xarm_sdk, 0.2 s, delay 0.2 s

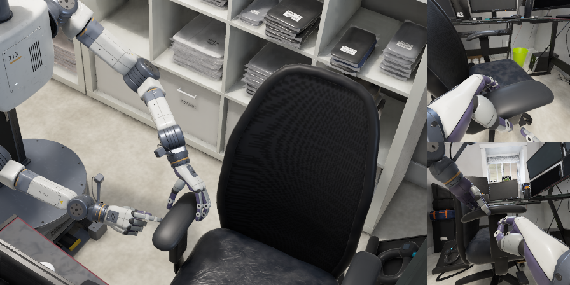R 611 -42 513, 66 59 -46, 72 -35 60, 0, tips 33 78 94, 29 110 121, 6 40 64, -10 37 59, -22 37 54. L 714 -10 602, 11 -56 -82, -99 -9 -7, 85, tips 15 3 125, 21 -95 125, 4 -99 125, -12 -99 122, -28 -101 104. Camera 1382 -1069 2181, -34 61 -71, 85 53 5
right.set_servo_cartesian([611.1, -41.5, 513.3, 127.5, -41.0, 104.9])
right.set_gripper_position(0)
right.move_thumb(32.8, 78.0, 94.3)
right.move_index(29.0, 110.1, 121.4)
right.move_middle(5.6, 40.3, 63.6)
right.move_ring(-9.9, 37.4, 58.7)
right.move_little(-21.9, 37.3, 54.2)
left.set_servo_cartesian([714.1, -9.7, 602.4, -175.0, -34.6, -87.5])
left.set_gripper_position(753)
left.move_thumb(15.3, 2.9, 124.5)
left.move_index(21.0, -95.5, 125.5)
left.move_middle(4.1, -98.7, 125.2)
left.move_ring(-12.4, -99.0, 121.6)
left.move_little(-28.1, -100.5, 104.4)

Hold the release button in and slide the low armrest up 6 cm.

right.set_servo_cartesian([632.3, -39.0, 513.7, 127.6, -40.9, 104.8])
right.move_thumb(32.7, 78.6, 94.5)
right.move_index(28.8, 110.7, 121.0)
right.move_middle(5.6, 40.3, 63.5)
right.move_ring(-10.0, 37.4, 59.3)
right.move_little(-21.4, 37.4, 54.8)
left.set_servo_cartesian([713.9, -9.9, 594.9, -174.9, -34.6, -87.5])
left.set_gripper_position(631)
left.move_thumb(15.3, -4.4, 124.4)
left.move_index(21.0, -89.3, 125.4)
left.move_middle(4.1, -90.6, 125.2)
left.move_ring(-12.4, -90.9, 121.5)
left.move_little(-28.2, -97.9, 105.7)
